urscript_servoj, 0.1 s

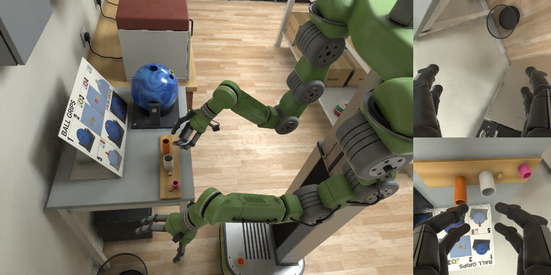R joints -13 -7 4 131 148 107 63, 501 -95 152, 62 17 -76, -15 98 10, 39, tips 18 -28 146, 18 28 147, -18 28 147, -18 -28 147. L joints 8 -29 53 85 154 88 124, 540 259 90, 57 8 -82, -77 41 -49, 126, tips 18 74 147, 18 -74 147, -18 -74 147, -18 74 147. Torso joints 813. Camera 475 542 933, -8 -64 -77, -100 2 9
servoj([-0.2203, -0.1211, 0.0778, 2.2868, 2.5798, 1.8671, 1.0918]) # right
rq_move(175) # right
set_thumb([0.018, -0.028, 0.146]) # right
set_index([0.018, 0.028, 0.147]) # right
set_middle([-0.018, 0.028, 0.147]) # right
set_ring([-0.018, -0.028, 0.147]) # right
servoj([0.1328, -0.5132, 0.9281, 1.4806, 2.6940, 1.5291, 2.1654]) # left
rq_move(0) # left
set_thumb([0.018, 0.074, 0.147]) # left
set_index([0.018, -0.074, 0.147]) # left
set_middle([-0.018, -0.074, 0.147]) # left
set_ring([-0.018, 0.074, 0.147]) # left
set_torso([0.813])

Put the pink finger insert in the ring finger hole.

servoj([-0.3400, -0.0451, 0.0898, 2.1752, 2.5529, 1.9349, 0.9620]) # right
servoj([0.1338, -0.5145, 0.9282, 1.4819, 2.6955, 1.5287, 2.1644]) # left
